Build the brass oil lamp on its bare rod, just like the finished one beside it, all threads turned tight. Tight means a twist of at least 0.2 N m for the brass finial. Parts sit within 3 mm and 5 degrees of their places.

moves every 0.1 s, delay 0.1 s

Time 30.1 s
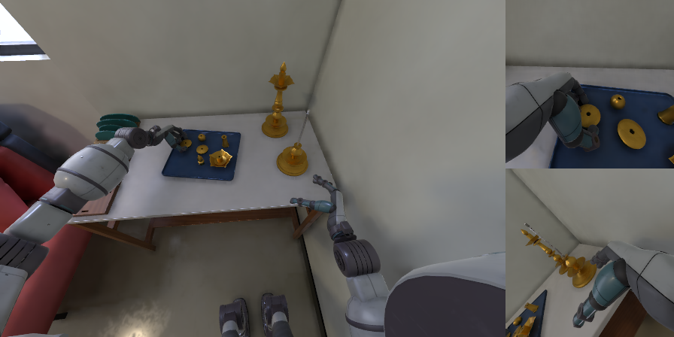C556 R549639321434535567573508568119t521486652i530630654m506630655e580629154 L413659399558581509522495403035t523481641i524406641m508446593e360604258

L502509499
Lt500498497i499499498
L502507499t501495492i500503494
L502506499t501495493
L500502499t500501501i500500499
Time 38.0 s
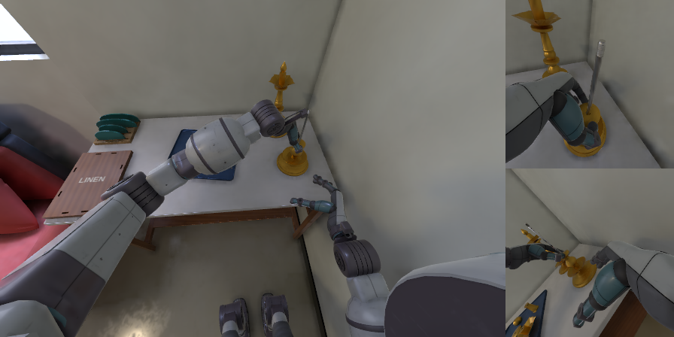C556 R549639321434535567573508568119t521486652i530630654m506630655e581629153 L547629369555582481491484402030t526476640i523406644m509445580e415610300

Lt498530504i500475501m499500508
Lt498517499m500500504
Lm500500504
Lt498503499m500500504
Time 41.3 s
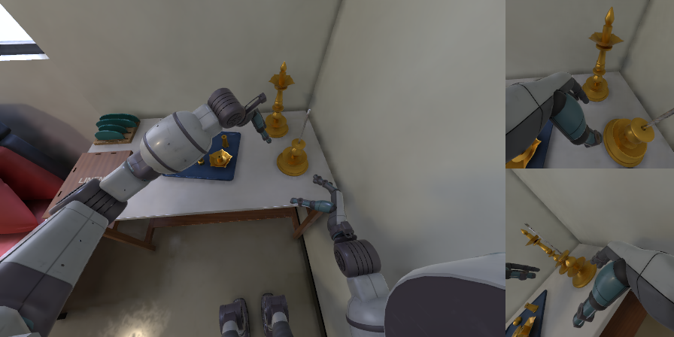C556 R549639320434535567573508568119t521486652i530630654m506630655e581629153 L509621379556583498516487402050t521491653i521395654m508445593e392606292

L447514511502486501500i500499500e475504475
L447516510502486501500e477504476
L447515511502485501500e478503476
L447515511502485501500e480503477
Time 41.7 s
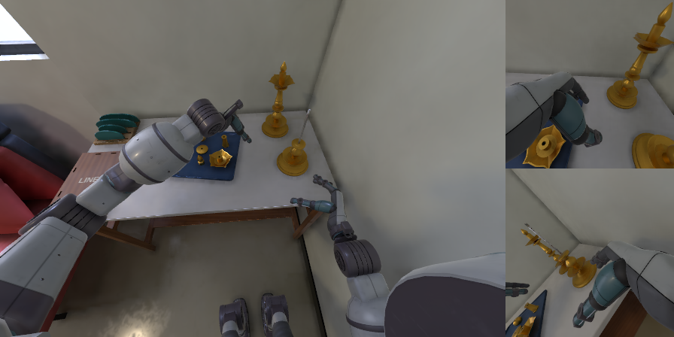C556 R549639320434535567573508568119t521486652i530630654m506630655e581629153 L487627384554583512535491407050t522490653i521394654m509445593e381608281

L447514511502486501500e482502478
L447515511503486502500e484502479
L447514511503486502500e486502480
L449515511502486501500e488502481
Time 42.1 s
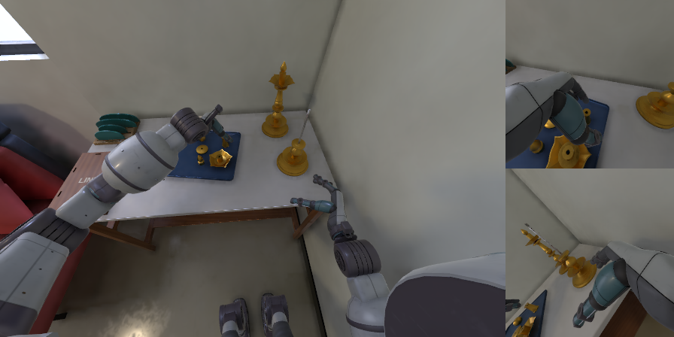C556 R549639320434535567573508568119t521486652i530630654m506630655e581629153 L462633390549583527555495417050t522490653i521394654m509445593e372609270

L448515511502485501500e489502483
L448515511503485501500e491501484
L448515511503486501500e492502485
L451512511502487501500e494502488
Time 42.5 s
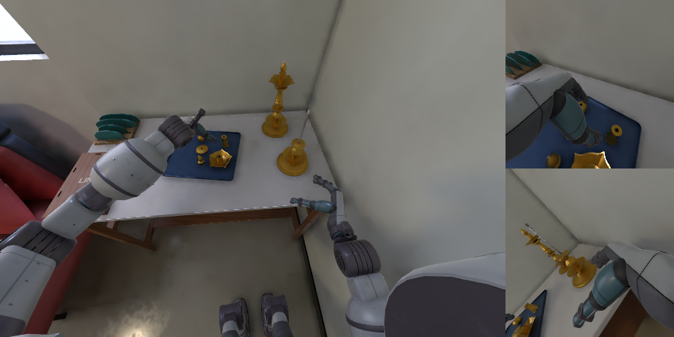C556 R549639320434535567573508568119t521486652i530630654m506630655e580629153 L443639394542582538569497428050t522490653i521394654m509445593e368609265

L460512509501489501500e496502492
L470508507502491501500e498502495
L484504504
L495502501500498501500
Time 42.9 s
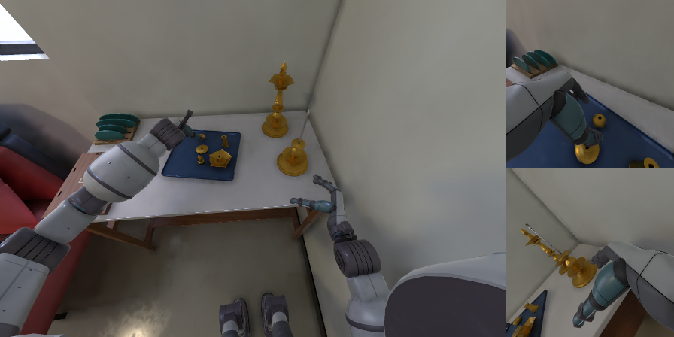C556 R549639320434535567573508568119t521486652i530630654m506630655e581629153 L427642398536582545579499438050t522490653i521394654m509445593e366609261

L500500500
hold
hold
hold
L505509505t500497500i500504500
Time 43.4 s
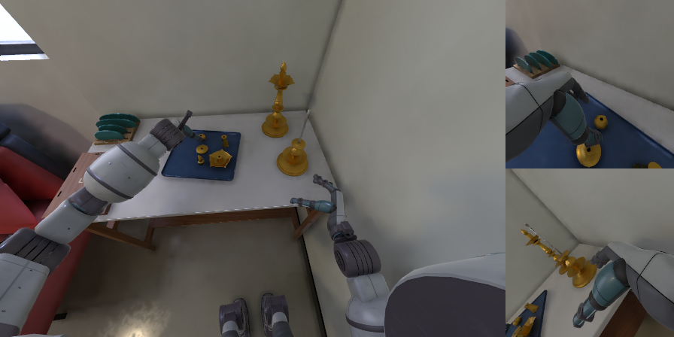C556 R549639320434535567573508568119t521486652i530630654m506630655e580629153 L427643398535582545579500439050t522490653i521394654m509445593e366610260

L510519510t500495500i500506500
L512524512
L509521512t500496500i500505500
L507518510t500496500i500505500e511506506
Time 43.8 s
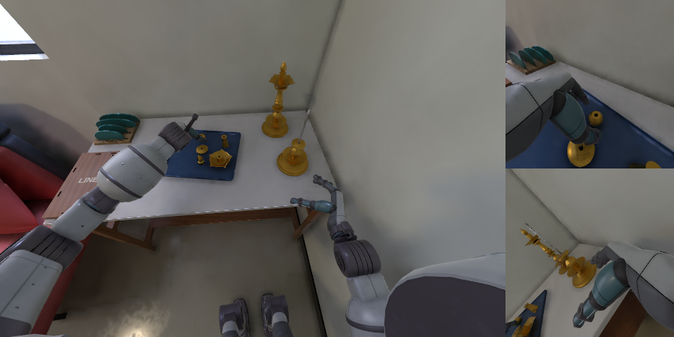C556 R549639320434535567573508568119t521486652i530630654m506630655e580629153 L430650402535582545579500439043t522486653i521399654m509445593e371613263

L507515508i500505500e509504506
L504508505t500496500i500505500
Lt499496500i500505500
L500500500t499496500i500505500
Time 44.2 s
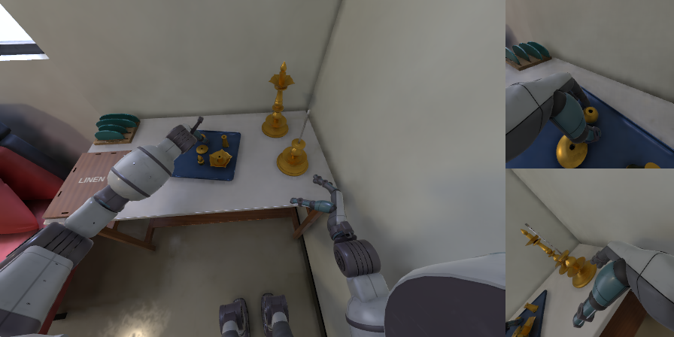C556 R549639320434535567573508568119t521486652i530630654m506630655e580629153 L432655405535582545579500439036t522482653i522405655m509445593e375615265

Lt500496500i501505500
Lt500496500i500505500
Lt500496500i500504500
Lt500495500i500504500
